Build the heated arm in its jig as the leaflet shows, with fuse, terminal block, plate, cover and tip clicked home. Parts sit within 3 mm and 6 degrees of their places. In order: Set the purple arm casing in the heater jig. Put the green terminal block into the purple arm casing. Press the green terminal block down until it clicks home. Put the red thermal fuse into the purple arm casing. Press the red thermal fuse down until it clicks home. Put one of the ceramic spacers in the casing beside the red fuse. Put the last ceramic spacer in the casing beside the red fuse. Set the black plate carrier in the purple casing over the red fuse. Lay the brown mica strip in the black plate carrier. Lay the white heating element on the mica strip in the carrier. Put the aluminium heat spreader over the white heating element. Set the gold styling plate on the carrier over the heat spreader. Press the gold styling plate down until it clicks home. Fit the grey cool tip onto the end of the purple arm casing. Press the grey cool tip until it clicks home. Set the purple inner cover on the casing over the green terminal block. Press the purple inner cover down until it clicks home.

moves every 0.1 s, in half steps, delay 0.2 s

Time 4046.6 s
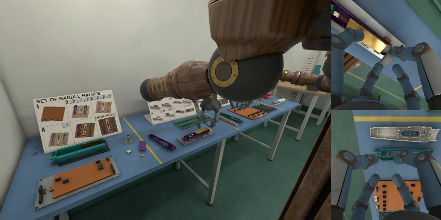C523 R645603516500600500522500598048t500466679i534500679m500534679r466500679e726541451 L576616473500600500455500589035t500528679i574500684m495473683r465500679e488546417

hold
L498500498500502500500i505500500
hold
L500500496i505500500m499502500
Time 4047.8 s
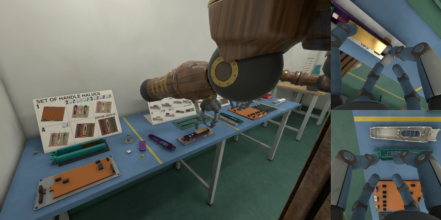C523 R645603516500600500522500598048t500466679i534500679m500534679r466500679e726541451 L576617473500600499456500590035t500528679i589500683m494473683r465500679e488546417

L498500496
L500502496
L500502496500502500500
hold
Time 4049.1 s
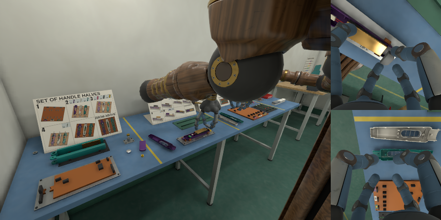C523 R645603516500600500522500598048t500466679i534500679m500534679r466500679e726541451 L576619473500600500459500591035t500528679i589500683m494473683r465500679e488547417

L500500498
L498502496
L498502496500502498500
hold
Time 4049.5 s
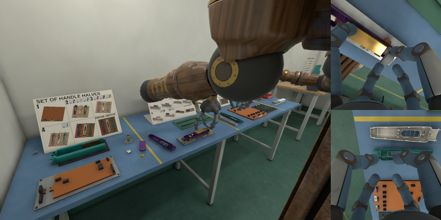C523 R645603516500600500522500598048t500466679i534500679m500534679r466500679e726541451 L576619473499600500460500592035t500528679i589500683m494473683r465500679e488547417

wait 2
Li505500499
hold
Lm499502500
Li505500499
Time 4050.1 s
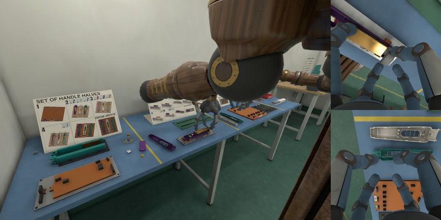C523 R645603516500600500522500598048t500466679i534500679m500534679r466500679e726541451 L576620473500600500460500592035t500528679i592500682m494473683r465500679e488547416

hold
Li505500499
Li505500499
hold
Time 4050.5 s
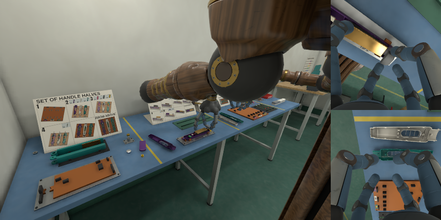C523 R645603516500600500522500598048t500466679i534500679m500534679r466500679e726541451 L576620472500600500460500592035t500528679i596500681m493473684r465500679e488547416

Li505500499
hold
hold
Li504500499
Li504500499
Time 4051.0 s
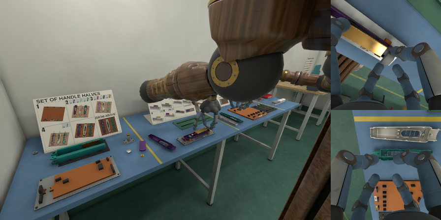C523 R645603516500600500522500598048t500466679i534500679m500534679r466500679e726541451 L576620472500600500460500592035t500528679i603500680m493473684r465500679e488547416

Li504500499m499502500
Li504500498
Li504500498
Li504500498
Li504500498
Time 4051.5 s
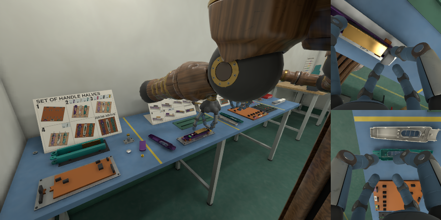C523 R645603516500600500522500598048t500466679i534500679m500534679r466500679e726541451 L576620472500600500460500592035t500528679i608500679m493473684r465500679e488547416

Li504500498
hold
hold
Li504500498
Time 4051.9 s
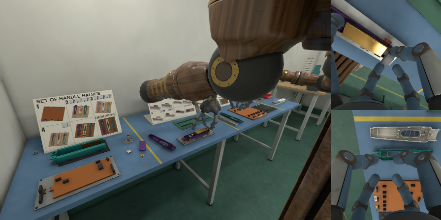C523 R645603516500600500522500598048t500466679i534500679m500534679r466500679e726541451 L576620472500600500460500592035t500528679i613500676m492473684r465500679e488547416

Li504500498
Li504500498m499502500
Li504500498
Li504500498
Li504500498
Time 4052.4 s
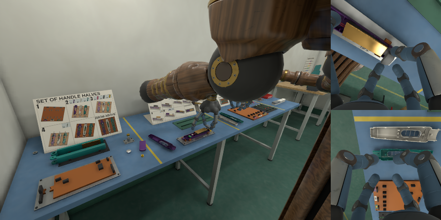C523 R645603516500600500522500598048t500466679i534500679m500534679r466500679e726541451 L576620472500600500460500592035t500528679i617500674m492473685r465500679e488547416

Li504500498
Li504500498
hold
hold
L498502498498502498500
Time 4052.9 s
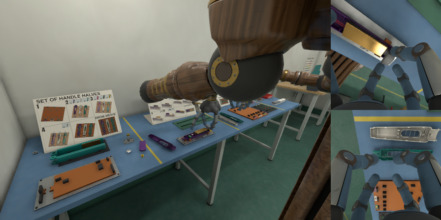C523 R645603516500600500522500598048t500466679i534500679m500534679r466500679e726541451 L576620473500600500460500592035t500528679i623500671m491473685r465500679e488547416

L498504498496506494500
L496504500494508495500
L496502500494508495500
L498502500495506492500
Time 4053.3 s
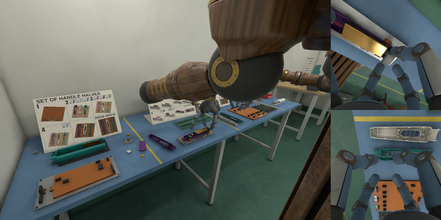C523 R645603516500600500522500598048t500466679i534500679m500534679r466500679e726541451 L576621473503600496464505593035t500528679i624500671m491473685r465500679e488548416

L496502500495506492500
L496502498493508493500
L496504500494508495500
L496504500496506494500
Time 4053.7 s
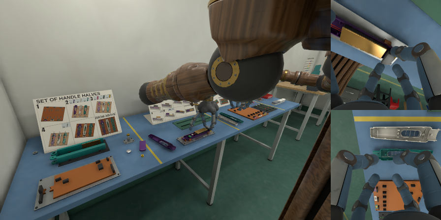C523 R645603516500600500522500598048t500466679i534500679m500534679r466500679e726541451 L575621473508599491470511595035t500528679i624500671m491473685r465500679e487550415

L498504498496506494500
hold
hold
L500498498500500498500
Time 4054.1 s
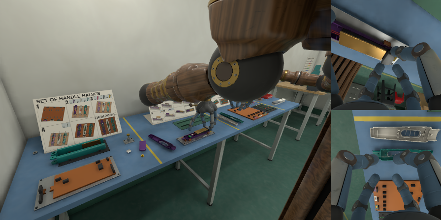C523 R645603516500600500522500598048t500466679i534500679m500534679r466500679e726541451 L575623473511599487474515595035t500528679i624500671m491473685r465500679e487551415

hold
L498498498500500500500
hold
L500500496
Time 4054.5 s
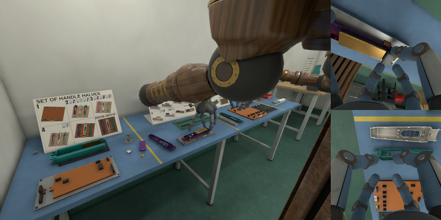C523 R645603516500600500522500598048t500466679i534500679m500534679r466500679e726541451 L575622473511598487474516595035t500528679i624500671m491473685r465500679e487551415

hold
L500502498
L498502498
L498502498
L500502498e504494506
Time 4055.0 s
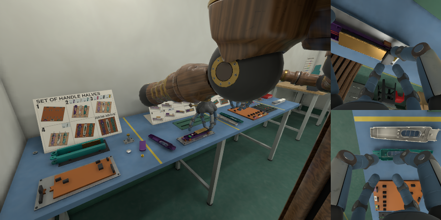C523 R645603516500600500522500598048t500466679i534500679m500534679r466500679e726541451 L575623473511599487474516595035t500528679i624500671m491473685r465500679e487551415

L500502496
L498502496
hold
hold
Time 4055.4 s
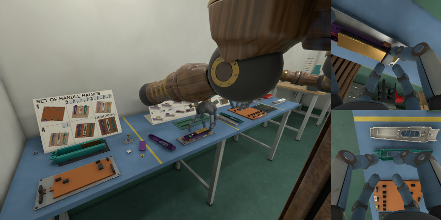C523 R645603516500600500522500598048t500466679i534500679m500534679r466500679e726541451 L575624473511599487474516595034t500527679i624500671m491474685r465500679e487550415

Lt500502499i504500498m502498500
Lm503498500
Li504500498
Lt500502500i504500498m502498500
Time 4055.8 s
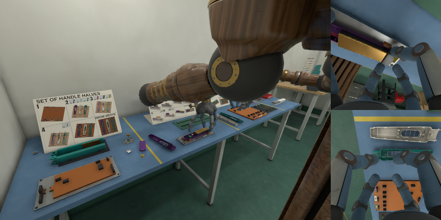C523 R645603516500600500522500598048t500466679i534500679m500534679r466500679e726541451 L575624473511599487474516595036t500528679i625500670m492473685r465500679e487550415

Lt500503500i504500498m503498500
Lt500503500i504500498m503498500
L500498498t500504501i504500497m503498500
Li504500497m503498500
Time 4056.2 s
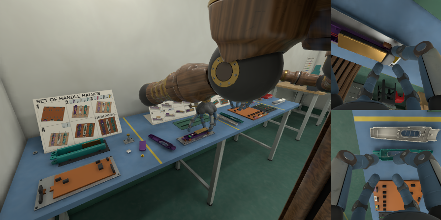C523 R645603516500600500522500598048t500466679i534500679m500534679r466500679e726541451 L575624473511599487474516595041t500531678i630500668m496471685r465500679e487551415

Li504500497m503498500
Lt500501500i504500497
Li504500497m501498500
Li504500497
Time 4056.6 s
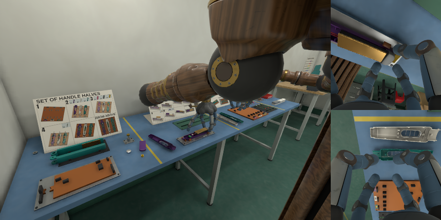C523 R645603516500600500522500598048t500466679i534500679m500534679r466500679e726541451 L575624473511599487474516595046t500534679i635500664m499469685r465500679e487550415

Lt500494500i506500497m500503494r459500507
L500492498t500497500m500501494r396500485
L500486498i503500499
L498482496i502500499r439500476
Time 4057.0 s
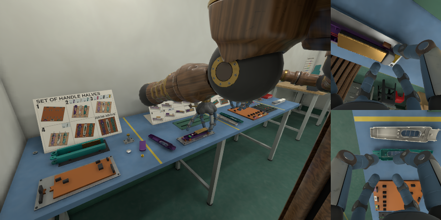C523 R645603516500600500522500598048t500466679i534500679m500534679r466500679e726541451 L575624473511599487474516595041t500531679i642500660m500471680r421500687e487550415

L498480496500500502500i503500498r479500485
L502484498502492506500r493500494
L506492498509482509500r493500494
L508496497511480509500r494500495
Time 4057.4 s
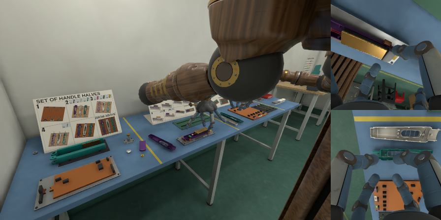C523 R645603516500600500522500598048t500466679i534500679m500534679r466500679e726541451 L575620473510599488472514595043t500532679i645500658m500469679r363500665e487549416

L508496497511480509500r495500496
L506496498511480511500r495500496
L506496496509482511500r495500496
L504496498506488505500r495500496
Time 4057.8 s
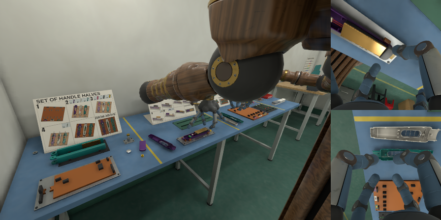C523 R645603516500600500522500598048t500466679i534500679m500534679r466500679e726541451 L576620473504600496458505591043t500532679i646500658m500469679r359500662e488548416

L502498498502496502500
hold
hold
Lt500488500m500511500r498500498
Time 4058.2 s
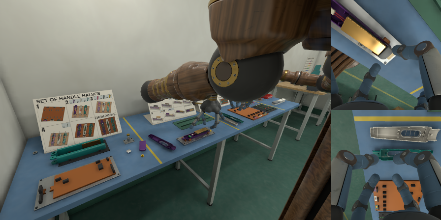C523 R645603516500600500522500598048t500466679i534500679m500534679r466500679e726541451 L577619474500600500451500587043t500532679i646500658m500469679r356500659e489548417

Lt500485502
Lt500485501m500511500
Lt500488499m500511499
Lt500492498m500511499
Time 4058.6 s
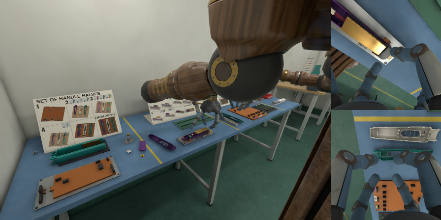C523 R645603516500600500522500598048t500466679i534500679m500534679r466500679e726541451 L577619473500600500451500587023t500520680i646500658m500477679r356500660e489548417

Lm500511499
Lm500506500
hold
hold
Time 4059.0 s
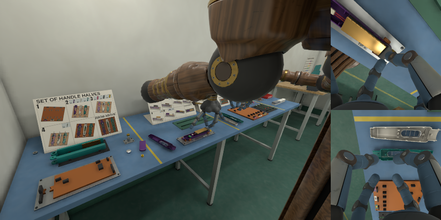C523 R645603516500600500522500598048t500466679i534500679m500534679r466500679e726541451 L577619473500600500451500587002t500510679i646500658m500489679r356500660e489548417

hold
L498502496
L498504498
L498504498
L500506498
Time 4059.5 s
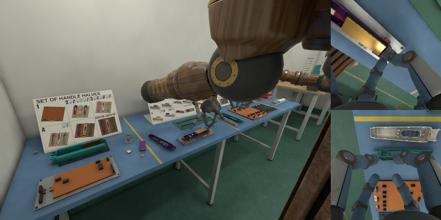C523 R645603516500600500522500598048t500466679i534500679m500534679r466500679e726541451 L577620473500600500451500587000t500510679i646500658m500490679r356500660e489548417

L500508496
L498508496
L498510498
L498514498e504500502
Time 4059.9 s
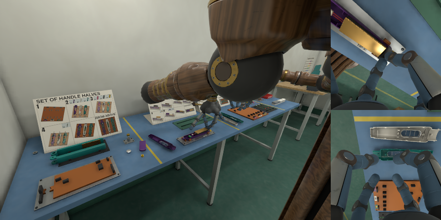C523 R645603516500600500522500598048t500466679i534500679m500534679r466500679e726541451 L577622473500600500451500587000t500510679i646500658m500491679r356500660e489549417

L498520498m501498501
L498524498t500501502
L498530496t500503503m501496503
L498532496t500504503m501495503
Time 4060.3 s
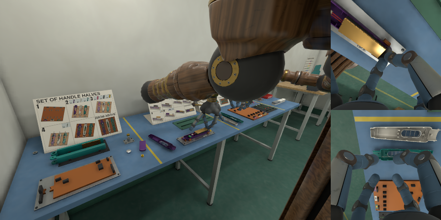C523 R645603516500600500522500598048t500466679i534500679m500534679r466500679e726541451 L577622474500600500451500587000t500508678i646500658m500491678r356500660e489548417

Lt500507504m501494504
hold
hold
hold
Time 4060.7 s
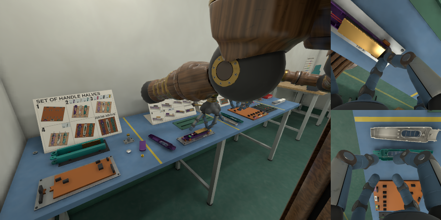C523 R645603516500600500522500598048t500466679i534500679m500534679r466500679e726541451 L577622474500600501451500587000t500507678i646500658m500491678r356500660e489548417

hold
hold
L500524494t500501500m500499500r499500499
L500512494t500501500m499500500r499500500
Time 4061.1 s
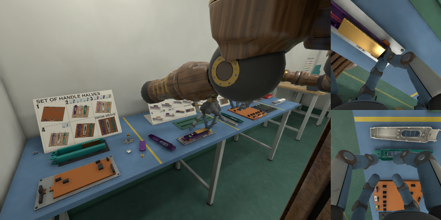C523 R645603516500600500522500598048t500466679i534500679m500534679r466500679e726541451 L577622474500600501451500587000t500507678i646500658m500492678r356500660e489548417

L500492494t500502500m500498500
L500472494t500503500m500497500
L498464496t500507500m500493500r498500499
L500470496t500512501m500489501
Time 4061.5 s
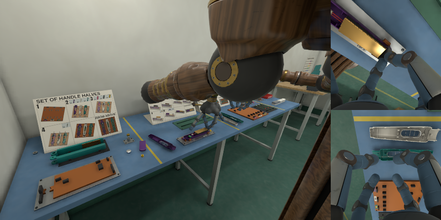C523 R645603517500600500522500598048t500466679i534500679m500534679r466500679e726541451 L577620474500600500451500587000t500509678i646500658m500490678r356500660e489547417

L500484498t500516501m500484501r499500499
Lt500517501m500482501
Lt500513500m500486501r498500498
Lr496500496
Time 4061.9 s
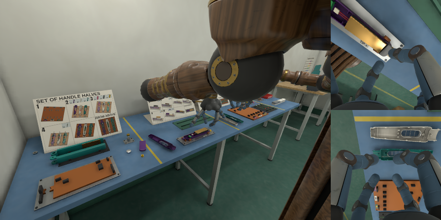C523 R645603516500600500522500598048t500466679i534500679m500534679r466500679e726541451 L577616473500600500451500587037t500529679i646500658m500472678r357500661e489546417

hold
Lm500498500r496500496
Lt500511504i495500504m500488503r501500501
Lt500536508i484500512m500464507r513500509
Lt500558504i472500517m500440503r525500515
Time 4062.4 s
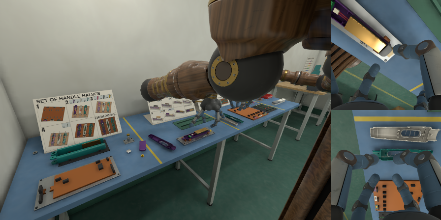C523 R645603516500600500522500598048t500466679i534500679m500534679r466500679e726541451 L577616473500600500451500587048t500534679i646500658m500466679r357500660e489546417

Lt500557497i470500516m500438496r529500515
Lt500540492i479500510m500457492
Lt500520494m500479494
hold
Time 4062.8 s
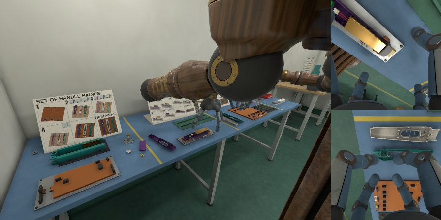C523 R645603516500600500522500598048t500466679i534500679m500534679r466500679e726541451 L577616474500600500451500587185t500602681i613500677m500398681r386500677e489546418

hold
hold
L494494495500498500500t500493500i496500500m500503500r504500500
L485488491500494500500t500487500i491500500m500509500r510500500
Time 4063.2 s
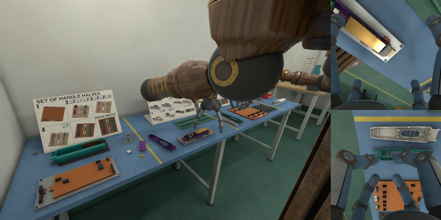C523 R645603516500600500522500598048t500466679i534500679m500534679r466500679e726541451 L577616474500600500451500587196t500610679i610500679m500391679r389500678e489546417

L467488485500484500500t500488500i488500500m500512500r513500500
L448492476500472500500t500492500i488500500m500512500r512500500e458502473
L429496468500462500500t500495500i488500500m500511500r512500500
L415496461500454500500t500496500i488500500m500512500r512500500
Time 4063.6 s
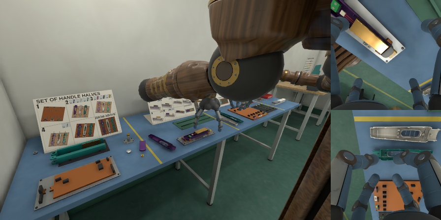C523 R645603516500600500522500598048t500466679i534500679m500534679r466500679e726541451 L572614471500600500444500583176t500597679i599500679m500402679r401500679e482546414

L408496459500452500500t500495500i488500500m500512500r512500500
L408498457498452500500t500494500i488500500m500512500r512500500
L408500459498450500500t500492500i488500500m500512500r512500500e440516433
L406500459498450500500t500491500i488500500m500512500r513500500e444514430
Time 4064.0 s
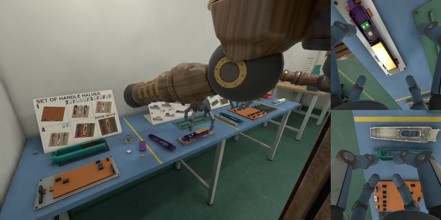C523 R645603516500600500522500598048t500466679i534500679m500534679r466500679e726541451 L550614462500600500416500554152t500589679i582500679m500418679r418500679e467551399

L406498459498450502500t500491500i488500500m500512500r512500500e448516426
L406498457498450502500t500491500i488500500m500512500r512500500e454516423
L406500457498450500500t500491500i488500500m500512500r512500500e458516421
L406500459500450500500t500491500i488500500m500512500r512500500e461516421
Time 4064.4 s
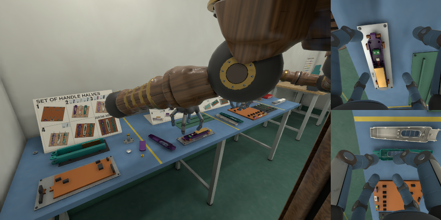C523 R645603516500600500522500598048t500466679i534500679m500534679r466500679e726541451 L532614455500600500403500523130t500580679i570500679m500431679r431500679e455554382

L408500459500452502500t500489500i488500500m500512500r512500500e458492425
L408500459498452500500t500488500i488500500m500512500r512500500e454472429
L406498459498450500500t500488500i495500500m500505500r505500500e462482425
L406498459498450500500t500488500i495500500m500505500r505500500e474502422
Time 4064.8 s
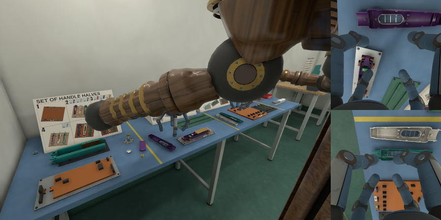C523 R645603516500600500522500598048t500466679i534500679m500534679r466500679e726541451 L509614445500600500402501480098t500565679i553500679m500447679r447500679e445553364

L406498457500450500500t500488500i497500500m500503500e482508421
L408502457500452502500t500496499i492500498m500509498r508500498
L410502459498452502500t500484494i473500490m500527490r527500490
L415502463498454500500t500498500i499500500m500501500r501500500
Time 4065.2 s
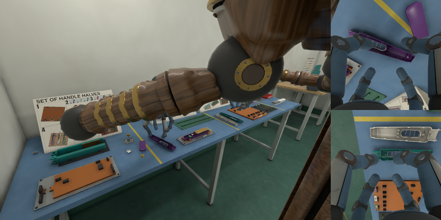C523 R645603516500600500522500598048t500466679i534500679m500534679r466500679e726541451 L489614437500600501417501444079t500551679i548500678m500453679r453500678e439555345

L429504470500462500500t500488497i488500496m500511496r512500496
L446508476500472502500t500504503i514500505m500486505r486500505
L467512485500482502500
L485512491
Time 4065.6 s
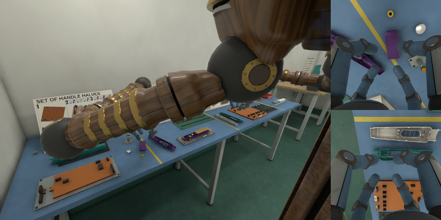C523 R645603516500600500522500598048t500466679i534500679m500534679r466500679e726541451 L474615431501600500435501424058t500542676i535500675m500465675r465500675e439558332

L498508496500498500500m500495501r495500501
Lt500501500
hold
L500498498
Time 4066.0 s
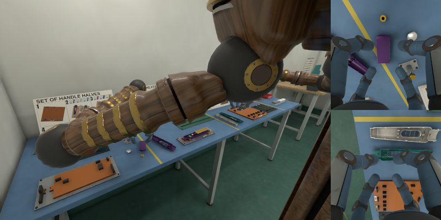C523 R645603516500600500522500598048t500466679i534500679m500534679r466500679e726541451 L471617429501600500440501420075t500547679i547500679m500453679r453500679e440559330

hold
L500506500
L502516502e501500510
L507532507
L509544509
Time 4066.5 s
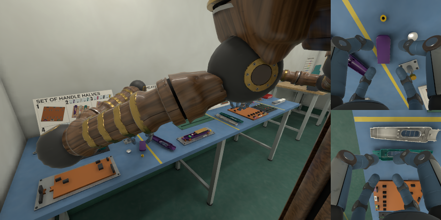C523 R645603516500600500522500598048t500466679i534500679m500534679r466500679e726541451 L471620430500600500440500420076t500548679i547500679m500453679r453500679e440559330

L508544505
L502536502
L500526498
L500514496
